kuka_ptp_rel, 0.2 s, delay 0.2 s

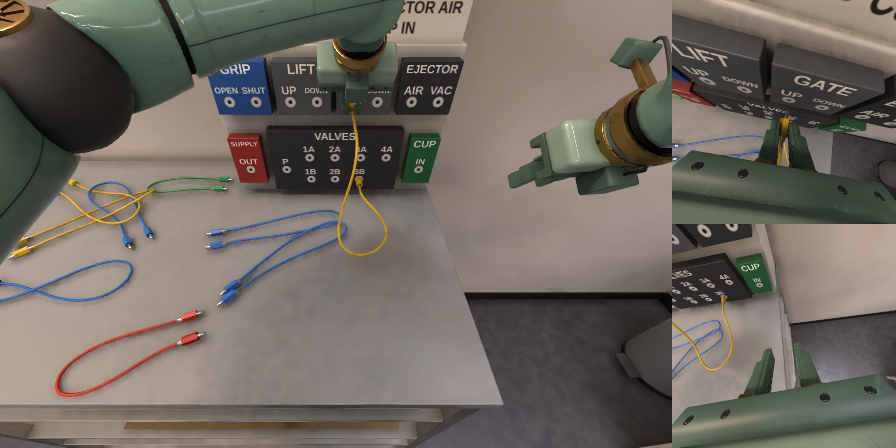R joints 94 66 -61 130 107 -108 89, 500 -271 1050, 57 6 -82, 10 -99 0, 28. L joints 118 -2 -95 56 103 -91 88, 686 -30 1073, 58 0 -82, 0 -100 0, 13. Torso joints 250. Base. Head 0 46. Camera 185 0 1285, 69 0 -72, 0 -100 0

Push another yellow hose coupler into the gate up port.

L: PTP_REL {A1 -0.37, A2 -0.59, A3 0.25, A4 -1.87, A5 -0.28, A6 0.38, A7 -1.41}
L: GRIP(0.0)
